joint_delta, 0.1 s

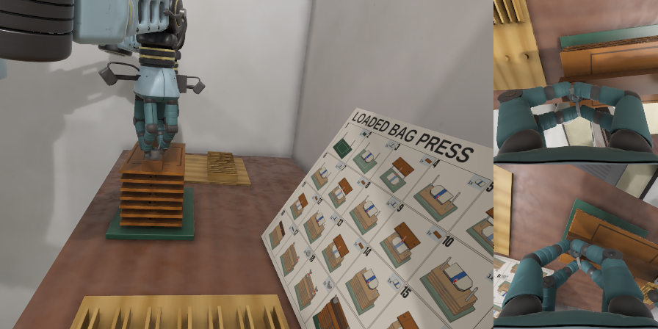R joints 80 17 -82 99 81 -97 -35, 415 6 176, 0 0 -100, -45 89 0, 0, tips 18 -13 129, 19 2 128, -19 14 130, -19 -1 129. L joints 71 59 -76 122 -99 93 -31, 400 202 153, 0 0 -100, -5 -100 0, 0, tips 19 3 106, 19 -12 107, -19 -3 105, -19 12 107. Torso joints 740. Base. Camera 517 -639 333, 10 96 -27, 99 -7 10

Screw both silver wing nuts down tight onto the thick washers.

R486498516497489488865500t501526484i500466469m500459470r500537465 L500500500500500500497500t500491492i500517485m500514487r500482483 T501 B500500500
